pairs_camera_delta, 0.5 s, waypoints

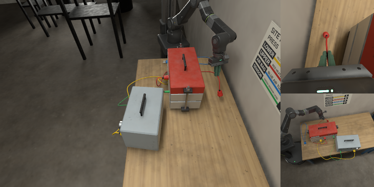R 508 -129 1104, 16 84 52, -97 23 -8, 5. Base. Camera 1800, -10 -67 -73

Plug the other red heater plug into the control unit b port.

position x=+0 y=+51 z=+84 rotation rx=+0.1 ry=+1.1 rz=+1.2 grip=-5 | base forward=+0 left=+0 turn_left=+0.0
